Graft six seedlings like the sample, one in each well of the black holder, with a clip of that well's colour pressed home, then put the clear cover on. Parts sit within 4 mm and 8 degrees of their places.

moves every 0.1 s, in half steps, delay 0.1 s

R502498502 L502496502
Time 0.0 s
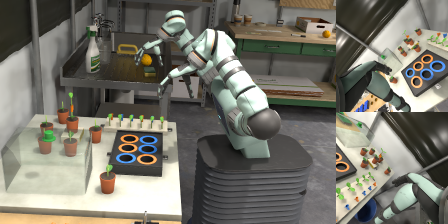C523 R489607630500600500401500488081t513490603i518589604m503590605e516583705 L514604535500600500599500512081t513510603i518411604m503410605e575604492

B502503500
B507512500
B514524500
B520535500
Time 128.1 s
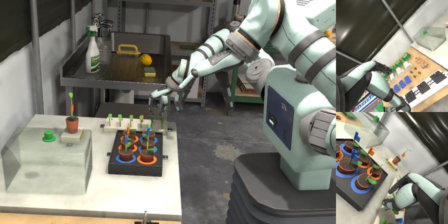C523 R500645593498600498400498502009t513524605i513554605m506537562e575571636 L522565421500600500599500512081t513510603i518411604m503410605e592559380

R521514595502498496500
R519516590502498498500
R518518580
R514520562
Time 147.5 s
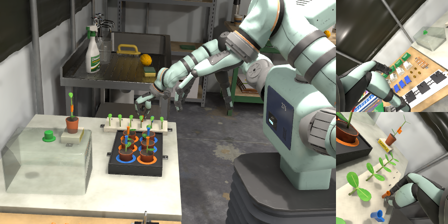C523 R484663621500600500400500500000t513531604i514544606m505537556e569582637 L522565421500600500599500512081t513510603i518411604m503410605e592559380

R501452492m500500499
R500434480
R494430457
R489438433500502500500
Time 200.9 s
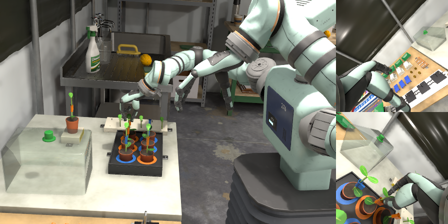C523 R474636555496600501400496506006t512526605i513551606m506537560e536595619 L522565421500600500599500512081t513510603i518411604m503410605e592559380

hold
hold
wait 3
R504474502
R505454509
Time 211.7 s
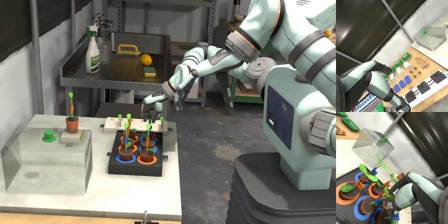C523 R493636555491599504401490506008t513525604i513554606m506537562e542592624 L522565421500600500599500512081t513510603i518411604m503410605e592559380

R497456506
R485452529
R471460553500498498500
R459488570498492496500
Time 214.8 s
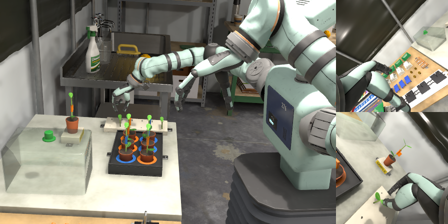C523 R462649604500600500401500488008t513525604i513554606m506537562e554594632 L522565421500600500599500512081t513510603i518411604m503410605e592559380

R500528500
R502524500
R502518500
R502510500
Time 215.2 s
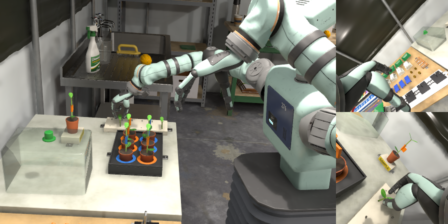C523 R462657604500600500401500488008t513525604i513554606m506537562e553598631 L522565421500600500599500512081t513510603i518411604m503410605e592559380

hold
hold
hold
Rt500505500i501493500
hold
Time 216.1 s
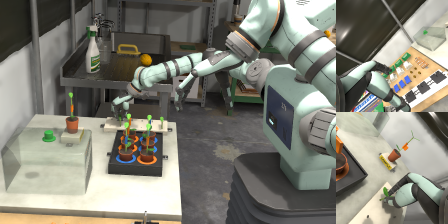C523 R462659604500600500401500488000t513530605i514545606m506537562e553598631 L522565421500600500599500512081t513510603i518411604m503410605e592559380

Rt500503499i500497499
Rm500499498
hold
hold
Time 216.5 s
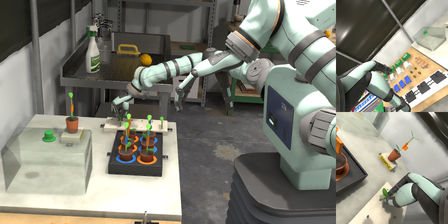C523 R462659604500600500401500488000t512530605i514543605m506537561e553598631 L522565421500600500599500512081t513510603i518411604m503410605e592559380

R502480498
R504462496
R510444483
R516432465
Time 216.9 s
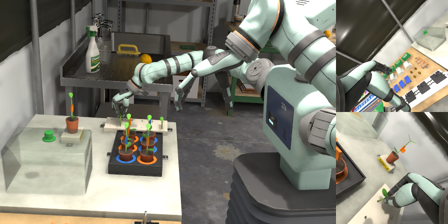C523 R462654604500600500401500488000t512530605i514543605m506536560e554597632 L522565421500600500599500512081t513510603i518411604m503410605e592559380

R522426444500508500500
R527424428500516498500
R530428421500516498500
R532432419500514500500
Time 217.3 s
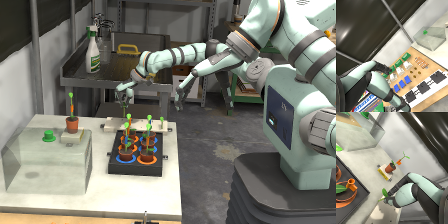C523 R467638590500600500400500496000t512530605i514543605m506536560e554590632 L522565421500600500599500512081t513510603i518411604m503410605e592559380

R532442421500514500500
R530454427498514500500
R521484450
R511508473
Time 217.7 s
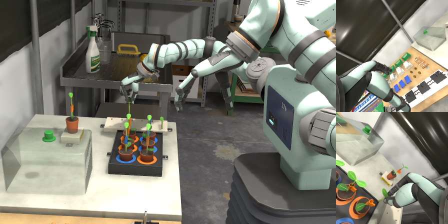C523 R473627574499600500400499506000t512530605i514543605m506536560e548586628 L522565421500600500599500512081t513510603i518411604m503410605e592559380

R505512490500502498500
hold
hold
hold
hold
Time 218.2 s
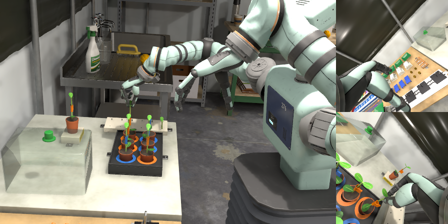C523 R474630572500600500400500507000t512530605i514543605m506536560e546588627 L522565421500600500599500512081t513510603i518411604m503410605e592559380

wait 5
R502498500
hold
hold
R502506504
R501514506
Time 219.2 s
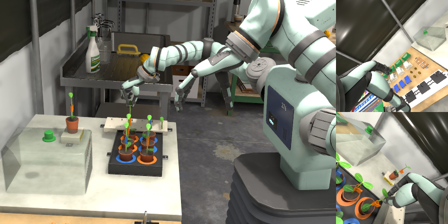C523 R474630572500600500400500507000t512530605i514543605m506536560e546588627 L522565421500600500599500512081t513510603i518411604m503410605e592559380

R504514504
R502514502
R502516500
R502514500
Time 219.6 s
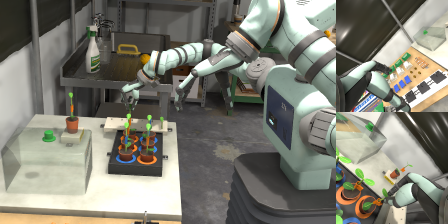C523 R474634573500600500400500507000t512530605i514543605m506536560e547589628 L522565421500600500599500512081t513510603i518411604m503410605e592559380

R502506500
hold
hold
Rt501502499i500501500
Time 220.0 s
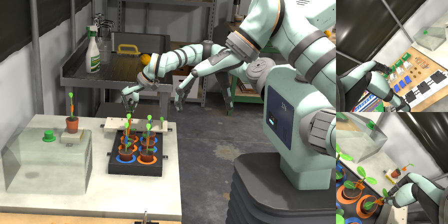C523 R474636573500600500400500507000t512530605i514542605m506536560e547590628 L522565421500600500599500512081t513510603i518411604m503410605e592559380

Rt501500500i500501500
Rt500499500
Rt500499500i500502501
Rt500498500i499504501
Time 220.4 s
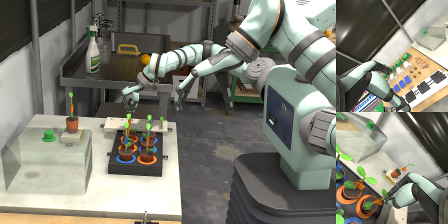C523 R474636573500600500400500507000t512528605i514542605m506536560e547590628 L522565421500600500599500512081t513510603i518411604m503410605e592559380

Rt500498500i499505501
Rt500493499i498513500m500500501
Rt500495499i498512500
Rt500498499i499509499m500500502
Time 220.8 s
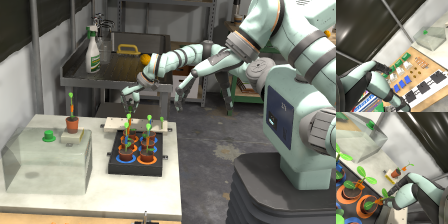C523 R474636573500600500400500507006t512524605i513548606m506536560e547590628 L522565421500600500599500512081t513510603i518411604m503410605e592559380

Rt501502500
Rt500502500i500501500
hold
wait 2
R504476500
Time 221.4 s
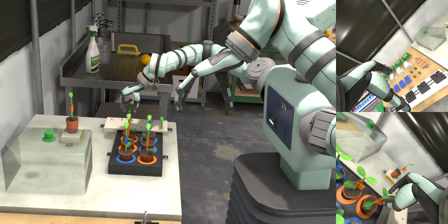C523 R474636573500600500400500507008t512524604i513554605m506536562e547590628 L522565421500600500599500512081t513510603i518411604m503410605e592559380

R508456505
R526450525500496502500
R546460545500494500500
R560486558500492500500
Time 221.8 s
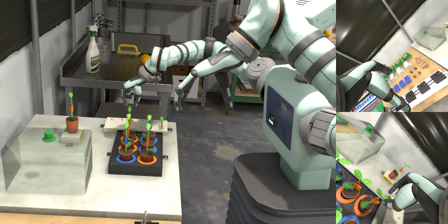C523 R475630574500600500400500506008t512524604i513554605m506536562e550586630 L522565421500600500599500512081t513510603i518411604m503410605e592559380

R568514567500490500500
R568528567500488500500
R566534565500488498500
R564540563500488498500
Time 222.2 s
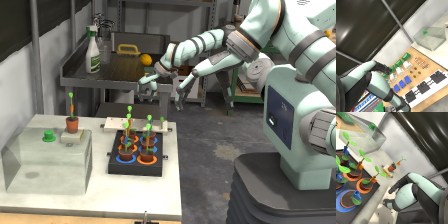C523 R490631589499600500400499498008t512524604i513554605m506536562e570573636 L522565421500600500599500512081t513510603i518411604m503410605e592559380

R560544558500488500500
R552550547498492500500
R539554536
R520546520
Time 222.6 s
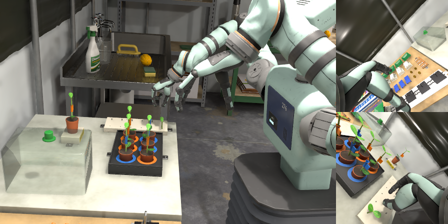C523 R501640601499600501400499491008t512524604i513554605m506536562e583561634 L522565421500600500599500512081t513510603i518411604m503410605e592559380

R507534507
R504516502
hold
hold
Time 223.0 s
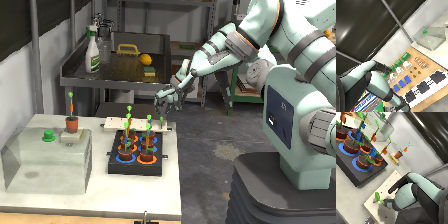C523 R505649605500600500401500490008t512524604i513554605m506536562e582562634 L522565421500600500599500512081t513510603i518411604m503410605e592559380

hold
hold
hold
hold
R500514500
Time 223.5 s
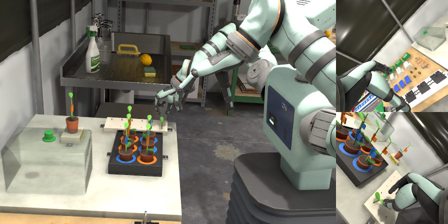C523 R505649604500600500400500490008t512524604i513554605m506536562e582562634 L522565421500600500599500512081t513510603i518411604m503410605e592559380

R500530500
R502532502
R502528502
R502524500
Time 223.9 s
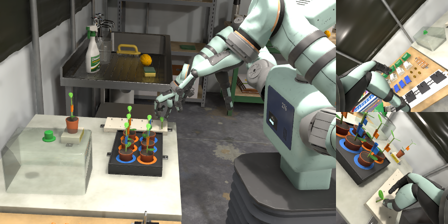C523 R505655605500600500401500490008t512524604i513554605m506536562e580566636 L522565421500600500599500512081t513510603i518411604m503410605e592559380

R502518498
R502508500
hold
R502498498
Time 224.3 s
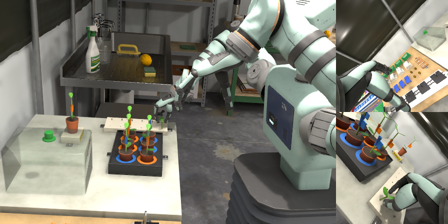C523 R505659605500600500400500490008t512524604i513554605m506536562e578569636 L522565421500600500599500512081t513510603i518411604m503410605e592559380

hold
Rt500502500i500497500
Rt500504500i500495500
Ri500495500
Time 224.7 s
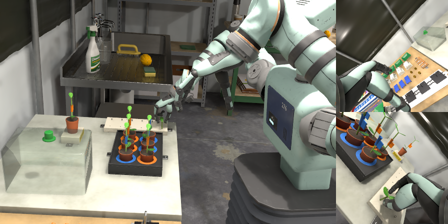C523 R505659605500600500400500490008t512525604i513554605m506536562e578569636 L522565421500600500599500512081t513510603i518411604m503410605e592559380

Rt500504500i501494500
Rt500504500i501494500
Rt500504500i501494500
Rt500504500i500495499
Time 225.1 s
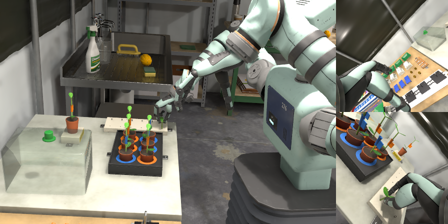C523 R505659605500600500400500490000t513529604i514547606m506536562e578569636 L522565421500600500599500512081t513510603i518411604m503410605e592559380

Rt500504500i500496499
Rt501502499i501496499
Rm499500498
hold
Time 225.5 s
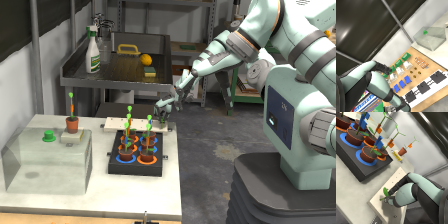C523 R505659605500600500400500490000t512531605i514545606m506536562e578569636 L522565421500600500599500512081t513510603i518411604m503410605e592559380

Rt500502499i500497499m500500498
hold
hold
R502480500
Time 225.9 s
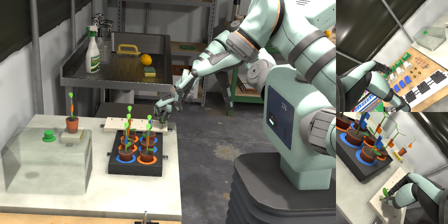C523 R505659605500600500400500490000t513530604i514544606m505536560e578569636 L522565421500600500599500512081t513510603i518411604m503410605e592559380

R502462498
R497442486
R491426473
R483422450500506500500
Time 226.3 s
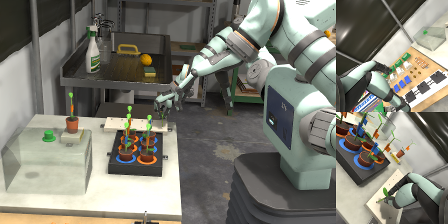C523 R504652603500600500400500490000t513530604i514544606m506536560e580565635 L522565421500600500599500512081t513510603i518411604m503410605e592559380

R475424431500514500500
R470428421500514500500
R468436418500512500500
R470446419500514500500e418560496
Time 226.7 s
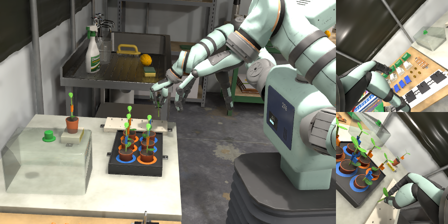C523 R499636590500600500400500498000t513530604i514544606m506536560e576568636 L522565421500600500599500512081t513510603i518411604m503410605e592559380

R471460425500514500500e411550483
R481486448e433542483
R493510471e463532490
R499512490e482516494
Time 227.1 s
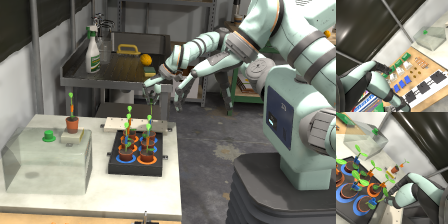C523 R493628575501600500400501506000t513530604i514544606m506536560e560579634 L522565421500600500599500512081t513510603i518411604m503410605e592559380

Re494504497
hold
hold
hold
